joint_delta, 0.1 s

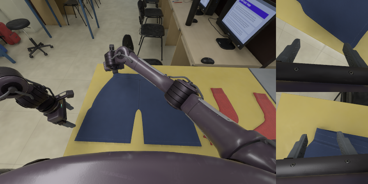R joints 63 -11 -59 49 -43 -57 88, 667 154 233, 58 14 -80, 23 -97 0, 62. L joints 91 91 -98 129 -78 -2 61, 335 335 222, 5 -11 -99, -91 -40 0, 91. Torso joints 694. Base. Head 0 55. Camera 128 3 738, 57 0 -82, 0 -100 0

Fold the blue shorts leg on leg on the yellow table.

L489502501499505509408500 B500500500
